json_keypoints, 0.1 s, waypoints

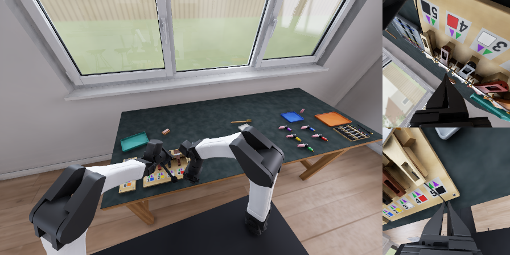R 354 -138 30, -7 24 -97, -66 -74 -13, 8. L 466 -52 73, 67 -43 -61, -9 77 -64, 0. Camera 32 -25 710, 69 -22 -69, -30 -95 0
{"right": {"points": [362.5, -166.2, 146.2, 363.2, -127.4, 31.9, 345.0, -148.1, 28.1]}, "left": {"points": [386.4, -0.2, 146.2, 465.5, -44.1, 66.8, 467.3, -59.4, 79.5]}}

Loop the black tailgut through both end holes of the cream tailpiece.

{"right": {"points": [364.4, -165.2, 146.5, 362.4, -129.3, 31.6, 349.0, -144.5, 28.9]}, "left": {"points": [386.1, -0.5, 146.8, 465.3, -44.5, 67.5, 467.0, -59.8, 80.3]}}
